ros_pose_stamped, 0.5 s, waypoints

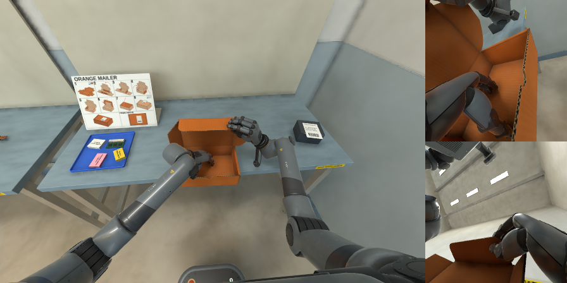R 574 -108 1092, 40 90 15, -35 -1 94, 0, tips 18 42 122, 24 57 125, 6 52 124, -13 47 121. L 533 11 868, 2 -1 -100, -66 75 -2, 84, tips 17 4 124, 28 -97 125, 6 -97 125, -17 -97 121. Base. Camera 124 -5 1495, 68 -5 -73, -7 -100 0
right_pose: {position: {x: 0.5737, y: -0.1083, z: 1.0918}, orientation: {x: 0.031, y: 0.650, z: 0.709, w: 0.273}}
right_gripper: {position: 0.0000}
right_thumb: {thumb_x: 0.0183, thumb_y: 0.0416, thumb_z: 0.1223}
right_index: {index_x: 0.0244, index_y: 0.0571, index_z: 0.1253}
right_middle: {middle_x: 0.0056, middle_y: 0.0519, middle_z: 0.1242}
right_ring: {ring_x: -0.0126, ring_y: 0.0472, ring_z: 0.1208}
left_pose: {position: {x: 0.5331, y: 0.0113, z: 0.8680}, orientation: {x: -0.353, y: 0.936, z: -0.006, w: 0.010}}
left_gripper: {position: 0.0839}
left_thumb: {thumb_x: 0.0168, thumb_y: 0.0037, thumb_z: 0.1236}
left_index: {index_x: 0.0281, index_y: -0.0967, index_z: 0.1247}
left_middle: {middle_x: 0.0056, middle_y: -0.0967, middle_z: 0.1247}
left_ring: {ring_x: -0.0171, ring_y: -0.0967, ring_z: 0.1214}
base: {forward: 0.0000, left: 0.0000, turn_left: 0.000}

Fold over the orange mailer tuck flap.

right_pose: {position: {x: 0.5611, y: -0.1161, z: 1.0916}, orientation: {x: 0.073, y: 0.669, z: 0.703, w: 0.229}}
right_gripper: {position: 0.0002}
right_thumb: {thumb_x: 0.0182, thumb_y: 0.0402, thumb_z: 0.1224}
right_index: {index_x: 0.0244, index_y: 0.0585, index_z: 0.1253}
right_middle: {middle_x: 0.0056, middle_y: 0.0541, middle_z: 0.1246}
right_ring: {ring_x: -0.0126, ring_y: 0.0493, ring_z: 0.1213}
left_pose: {position: {x: 0.5322, y: 0.0117, z: 0.8503}, orientation: {x: -0.353, y: 0.936, z: -0.005, w: 0.004}}
left_gripper: {position: 0.0686}
left_thumb: {thumb_x: 0.0199, thumb_y: -0.0058, thumb_z: 0.1249}
left_index: {index_x: 0.0282, index_y: -0.0959, index_z: 0.1247}
left_middle: {middle_x: 0.0056, middle_y: -0.0998, middle_z: 0.1254}
left_ring: {ring_x: -0.0175, ring_y: -0.0968, ring_z: 0.1214}
